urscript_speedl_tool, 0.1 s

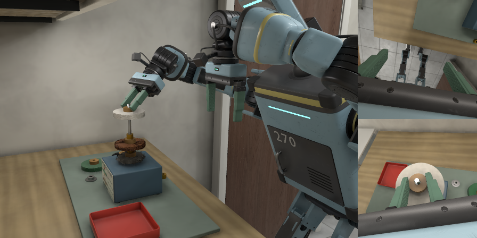R -154 209 970, -52 64 -57, -74 -1 67, 32. L 114 182 780, 0 100 0, -44 0 90, 110. Base. Camera 507, 0 25 97, 100 -1 0

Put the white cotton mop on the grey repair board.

speedl(in_tool([0.124, -0.017, -0.101, 0.00, 0.00, 0.00]), a=5) # right
rq_move(201) # right
speedl(in_tool([0.000, 0.000, 0.000, 0.00, 0.00, 0.00]), a=5) # left
rq_move(0) # left
set_base([0.000, 0.000, 0.00])
